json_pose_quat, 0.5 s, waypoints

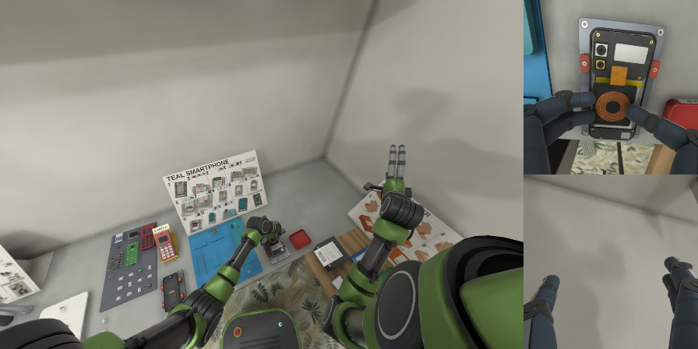R 501 -540 1273, 87 -46 19, -3 34 94, 126, tips 0 -75 146, 12 74 147, -12 74 147. L 472 -114 802, 0 -1 -100, 29 -96 1, 33, tips 0 25 129, 12 -25 130, -12 -25 130. Base. Camera 112 -13 1707, 67 -9 -73, -13 -99 0
{"right": {"position": [0.501, -0.540, 1.273], "rotation": [0.713, 0.491, 0.403, 0.298], "gripper": 0.126, "thumb": [0.000, -0.075, 0.146], "index": [0.012, 0.074, 0.147], "middle": [-0.012, 0.074, 0.147]}, "left": {"position": [0.472, -0.114, 0.802], "rotation": [0.006, 0.989, 0.148, 0.000], "gripper": 0.033, "thumb": [0.000, 0.025, 0.129], "index": [0.012, -0.025, 0.130], "middle": [-0.012, -0.025, 0.130]}, "base": [0.000, 0.000, 0.000]}

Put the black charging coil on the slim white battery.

{"right": {"position": [0.501, -0.539, 1.273], "rotation": [0.713, 0.490, 0.403, 0.298]}, "left": {"position": [0.473, -0.120, 0.802], "rotation": [0.009, 0.989, 0.148, 0.000], "gripper": 0.030, "thumb": [0.000, 0.024, 0.128], "index": [0.012, -0.024, 0.129], "middle": [-0.012, -0.024, 0.129]}}
